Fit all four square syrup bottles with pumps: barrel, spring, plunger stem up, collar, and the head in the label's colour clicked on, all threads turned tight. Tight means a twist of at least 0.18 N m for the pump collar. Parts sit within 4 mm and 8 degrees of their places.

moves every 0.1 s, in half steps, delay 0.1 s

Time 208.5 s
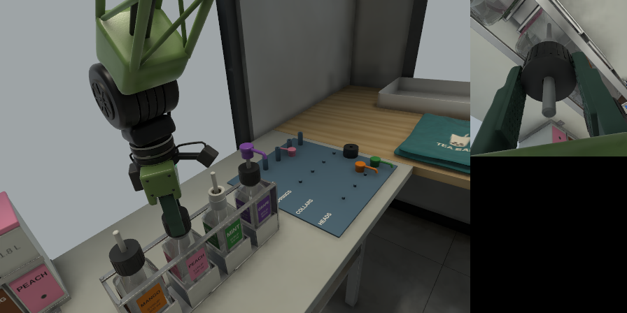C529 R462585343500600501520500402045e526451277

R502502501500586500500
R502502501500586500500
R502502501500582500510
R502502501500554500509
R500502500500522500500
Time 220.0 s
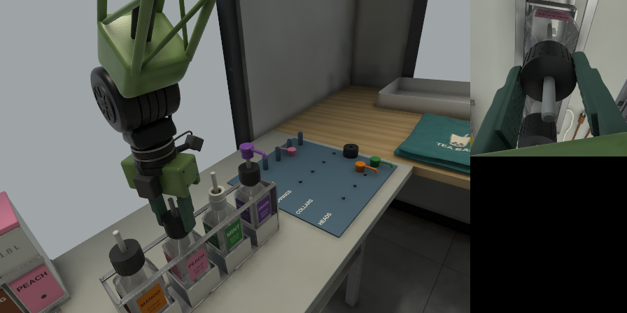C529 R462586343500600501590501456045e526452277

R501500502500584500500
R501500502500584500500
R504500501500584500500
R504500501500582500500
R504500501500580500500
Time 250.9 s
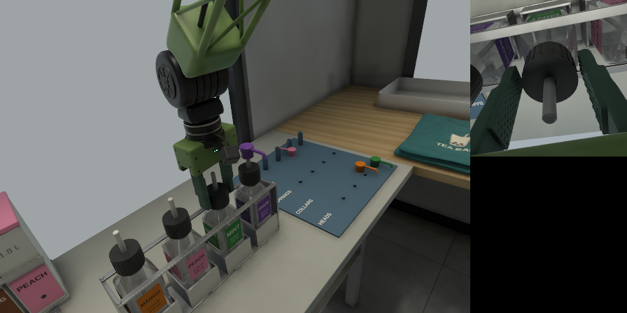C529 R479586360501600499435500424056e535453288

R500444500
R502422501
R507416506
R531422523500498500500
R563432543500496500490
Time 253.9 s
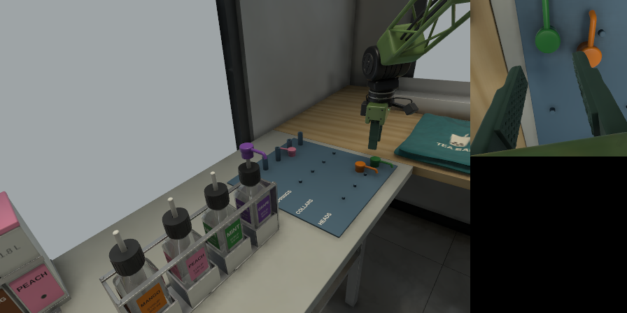C529 R589610437500600500446500416046e595484340

R500500500
R501504498
R505520495
R511540490500498500500
R510556492
R505558495
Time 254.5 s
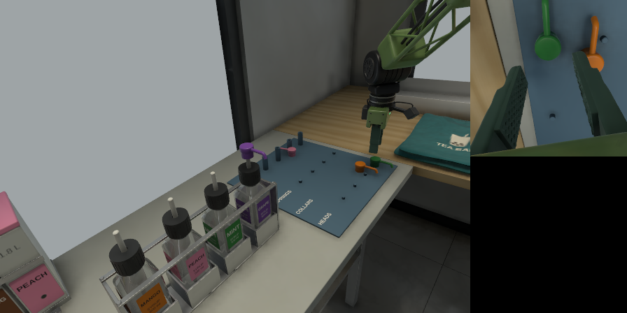C529 R590614436500600500446500416046e595485341

R502550501
R502538501
R500522500
hold
hold
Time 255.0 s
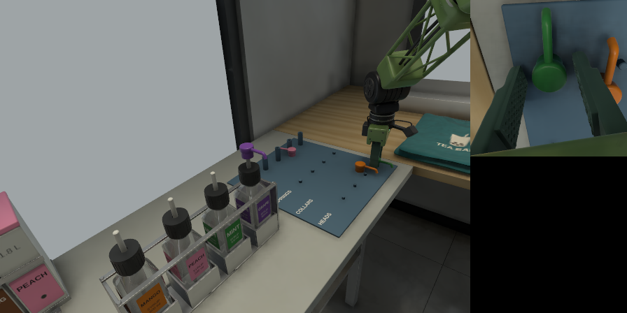C529 R591625436500600500446500416046e596491345

R500498500500500500474
hold
hold
hold
hold
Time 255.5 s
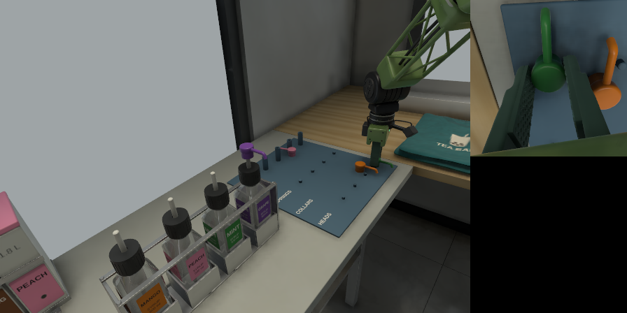C529 R591625436500600500446500416030e596491345

hold
hold
hold
R495474497
R486448490
R456430472
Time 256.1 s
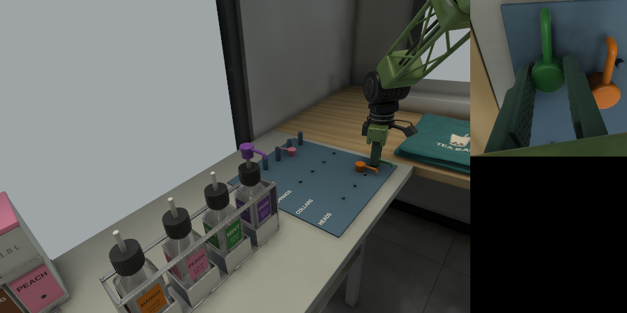C529 R591624436500600500446500416028e595490344

R427432456
R409428443
R408426441
R408430441
R406430440
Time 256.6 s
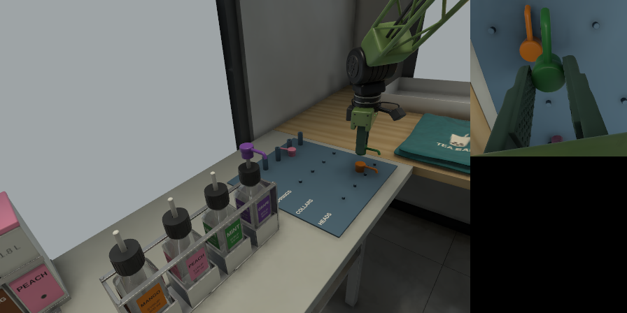C529 R573605424500600501446501416028e585474331

R406432440
R404432440
R404434442
R404434440
R405438438
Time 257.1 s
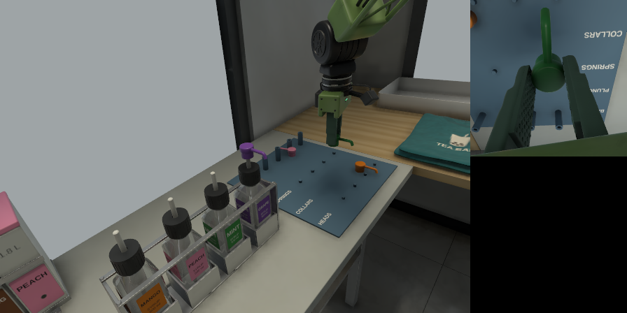C529 R547587408500600501446501416028e572460314

R403438437
R400442439
R400444439
R399450436
R397452436
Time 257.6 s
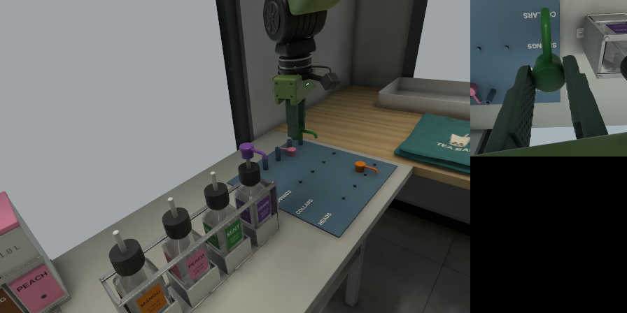C529 R521571391500600500446500416028e561451298

R395460435
R394468433
R395486433
R404504440
R429520457
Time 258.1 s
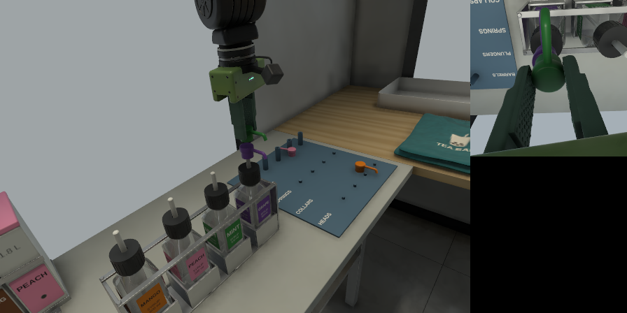C529 R496561375500600500446501416028e549446286

R456528472
R480520489
R493508496
hold
hold
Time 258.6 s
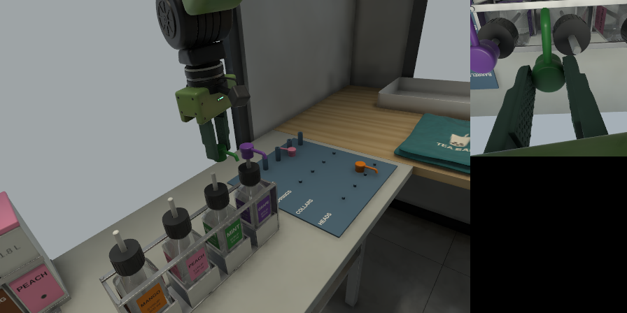C529 R483566367500600500446500416028e543448284

R488500482
R478502465
R480508466
R489516480
R494520492
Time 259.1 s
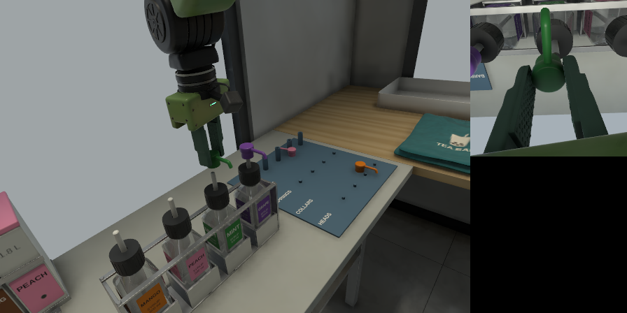C529 R479567361500600500446500416028e541447281

R499522498
R500522500
R500520500
R500526500
R500528500
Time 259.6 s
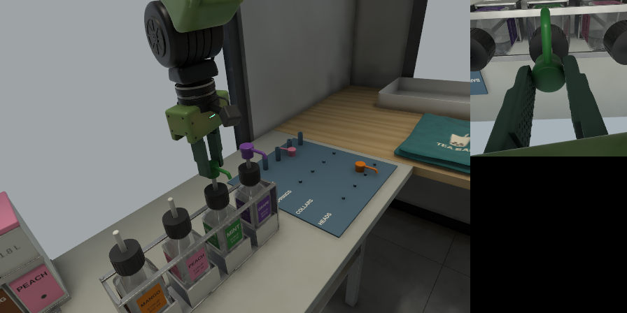C529 R479571360500600500446500416028e540448282

hold
hold
R502510501
R502502501
hold
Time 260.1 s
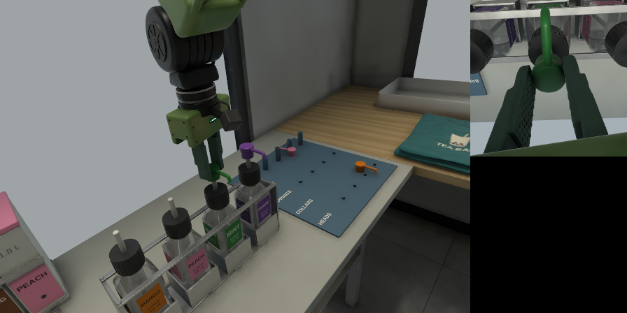C529 R479572360500600501446500416028e540448282

R500502500
hold
hold
R500502500500500500515
hold
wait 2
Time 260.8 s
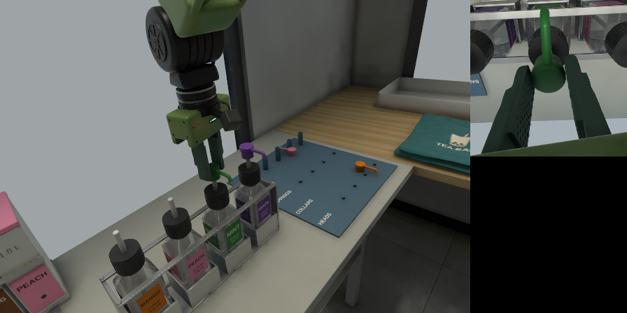C529 R479573360500600500446500416035e539448282

hold
hold
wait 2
R502472501500496500500
R505448503500490500500
R528438518500476500500
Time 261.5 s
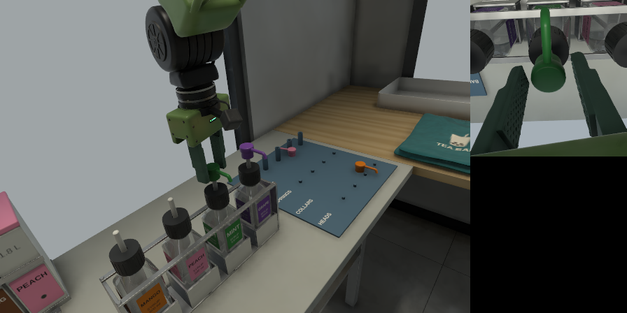C529 R479571360500600500447500415043e540448282

R552454536500460500503
R578476556500446500500
R597496565500440500500
R604518570498438499500
R604526569500436500500
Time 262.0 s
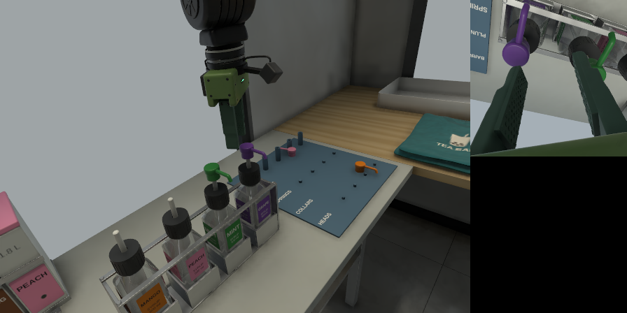C529 R494561371500600500483500401046e550445284

R600534568500436500500
R600538568501436498500
R598542567502436499500
R597546565502436501500
R597548565500436500500
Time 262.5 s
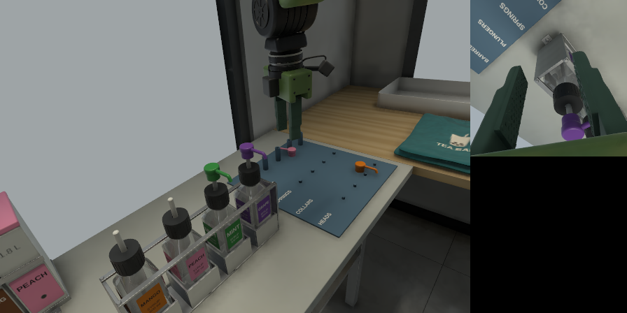C529 R521570389500600500541500409046e561449297

R594554566501436498500
R595554564500436500500
R593556562500438500500
R591560563502438501500
R590562561502436499500
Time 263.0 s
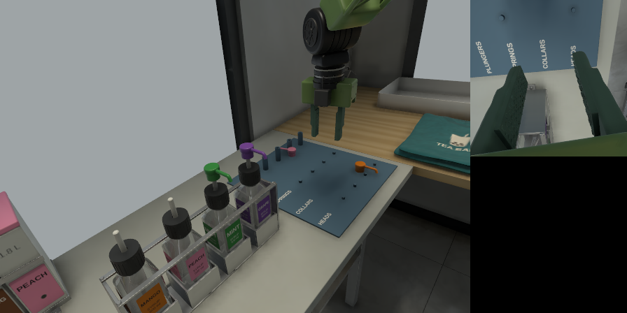C529 R547584407500600499584500446046e572459313

R590564561501436498500
R586568560500436500500
R581568554502440501500
R574564548502444501500
R556552537501456498500
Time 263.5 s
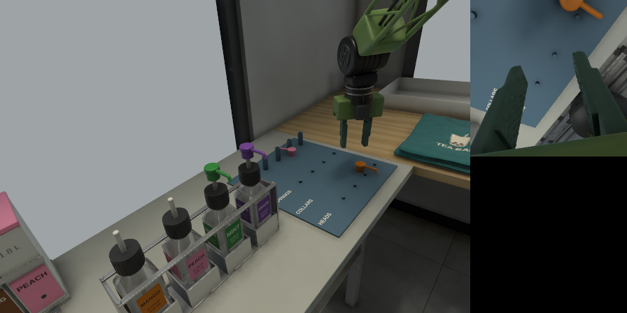C529 R570601422500600500600500502046e584472329

R539538527501470498500
R517518513502484501500
hold
hold
hold
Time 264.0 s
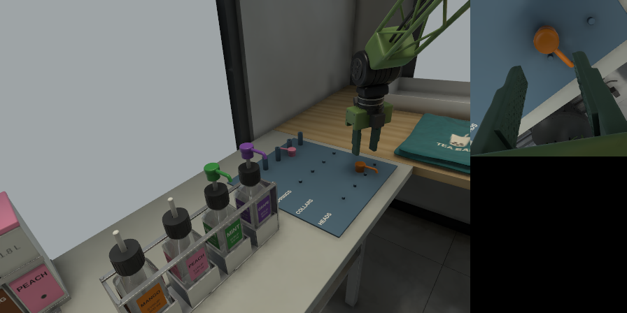C529 R579610429500600500597500526046e589479335

hold
hold
R498522508500488500500
R496544515498474499500
R496560514498470499500
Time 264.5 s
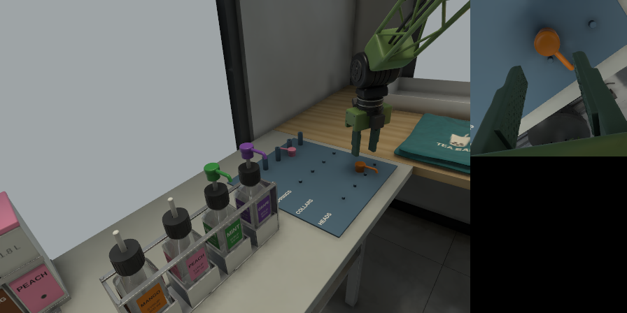C529 R578612429500600500595500532046e588480336

R498556506500476500500
R499548502502486501500
R499540502
R500520500
hold
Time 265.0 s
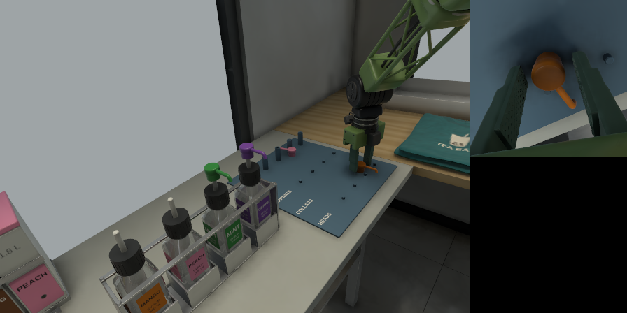C529 R578625431500600500589500545046e588488342

hold
R500500500500500500474
hold
hold
hold
hold
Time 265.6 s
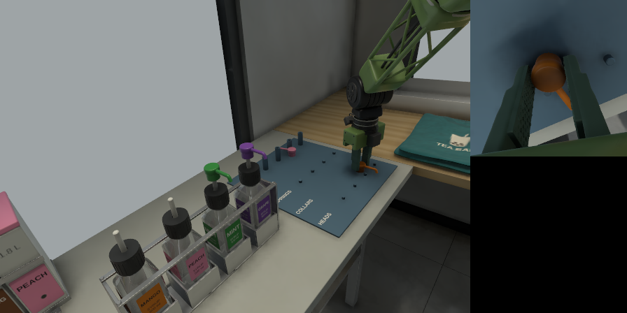C529 R578625431500600500589500545029e587488342

hold
hold
R500500500500500500490
hold
hold
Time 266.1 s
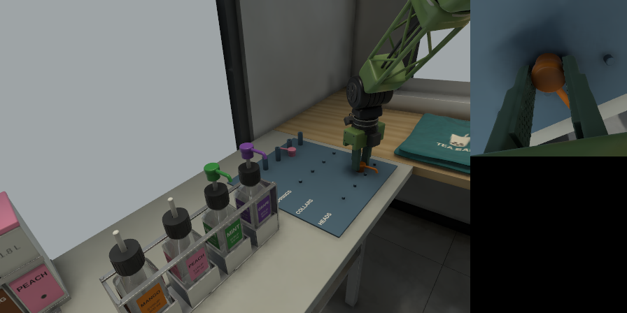C529 R578625431500600500589500545028e587488342

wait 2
R500472500
R495444495
R475420479500502500500
R450414462
R431412449501504498500
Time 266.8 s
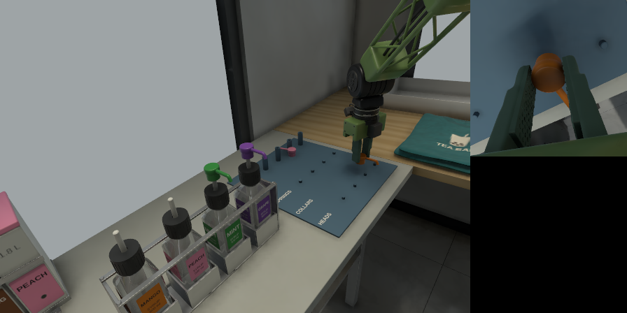C529 R576616429500600500589500545028e587482338

R422414442500504500500
R417420437498504499500
R418422435498504499500
R414426434498506499500
R414430434
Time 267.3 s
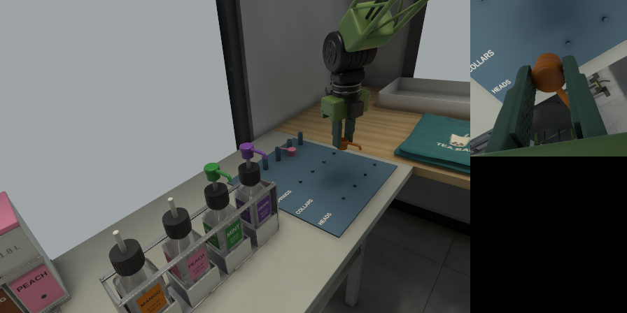C529 R556593414501600500591499542028e576465320

R410432433499504502500
R409434431499504502500
R409438431499504502500
R407444428498504499500
R405448428498504499500
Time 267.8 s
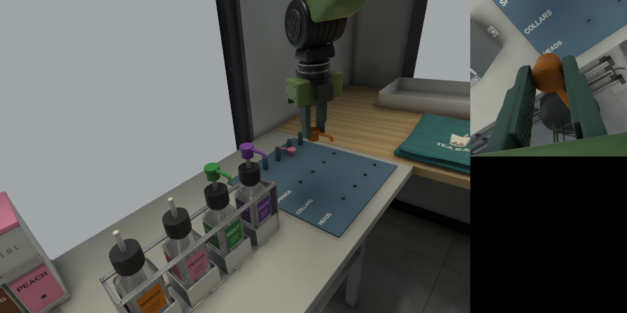C529 R532575395500600500593500538028e566452302

R401452427500504500500
R401458427499504502500
R400462424499504502500
R400472422498506501500
R398478422
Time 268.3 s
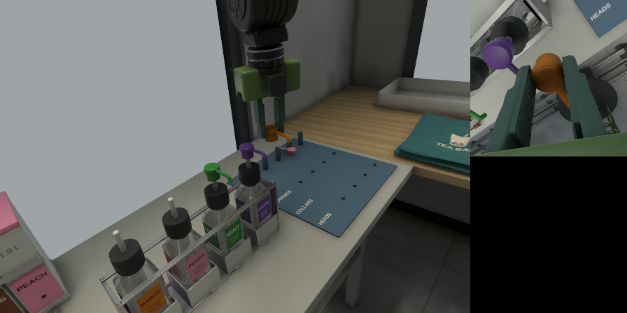C529 R509564377500600500594500534028e555445286

R401492427500504500500
R409502431500504500500
R428508444
R450510462499502502500
R474508481
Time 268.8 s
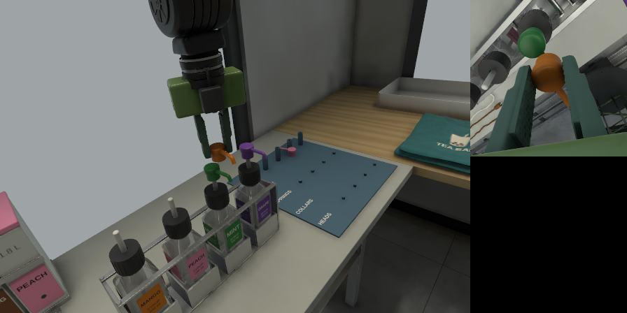C529 R482561356500600500595500530028e544443276

hold
hold
hold
B500500502
B500500511
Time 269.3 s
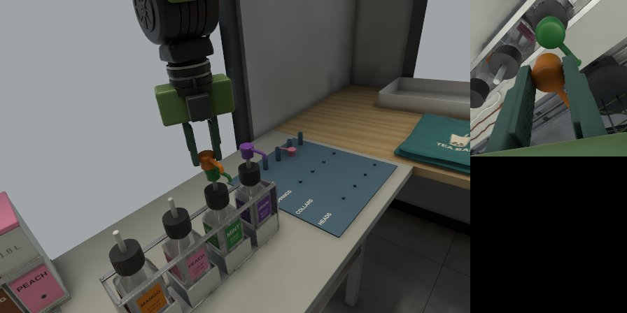C529 R479562354499600500595501530028e543443275

B500500528
B500500544
B500500551
B500500547
B500500533
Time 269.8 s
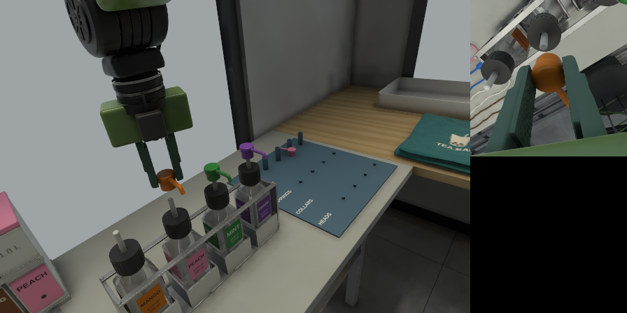C529 R461562338500600500591500540028e533443267

B500500515
hold
hold
hold
hold
